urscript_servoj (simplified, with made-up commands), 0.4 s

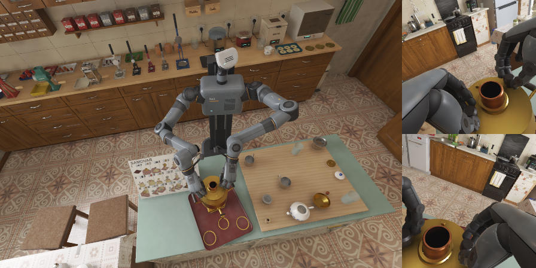R joints 53 48 -33 97 60 -72 45, 682 -131 278, -3 34 -94, 99 12 1, 17, tips 17 31 123, 25 65 124, 6 63 124, -13 40 61. L joints 97 51 -90 106 62 -56 102, 639 -31 278, 4 -34 -94, -99 -12 0, 17, tips 17 -30 123, 25 -64 125, 6 -64 124, -13 -41 60. Torso joints 612. Base. Camera 1034 -65 1238, -60 -7 -80, -1 100 -8
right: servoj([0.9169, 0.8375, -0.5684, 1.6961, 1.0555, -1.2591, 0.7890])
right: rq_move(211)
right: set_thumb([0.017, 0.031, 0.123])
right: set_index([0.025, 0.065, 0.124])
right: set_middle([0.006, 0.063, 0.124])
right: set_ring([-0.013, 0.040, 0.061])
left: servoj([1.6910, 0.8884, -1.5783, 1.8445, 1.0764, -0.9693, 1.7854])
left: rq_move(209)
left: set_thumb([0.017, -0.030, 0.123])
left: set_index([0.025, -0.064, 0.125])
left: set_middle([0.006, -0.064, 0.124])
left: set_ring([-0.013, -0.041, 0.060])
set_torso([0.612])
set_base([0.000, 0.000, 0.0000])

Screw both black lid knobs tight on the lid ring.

right: servoj([0.9183, 0.7826, -0.6641, 1.7979, 0.6581, -1.4689, 1.4160])
right: rq_move(250)
right: set_thumb([0.019, 0.048, 0.118])
right: set_index([0.024, 0.055, 0.121])
right: set_middle([0.006, 0.054, 0.120])
right: set_ring([-0.013, 0.041, 0.058])
left: servoj([1.6701, 0.9291, -1.5369, 1.7171, 1.5480, -0.6813, 0.9286])
left: rq_move(249)
left: set_thumb([0.018, -0.046, 0.118])
left: set_index([0.024, -0.054, 0.122])
left: set_middle([0.006, -0.056, 0.121])
left: set_ring([-0.013, -0.042, 0.057])
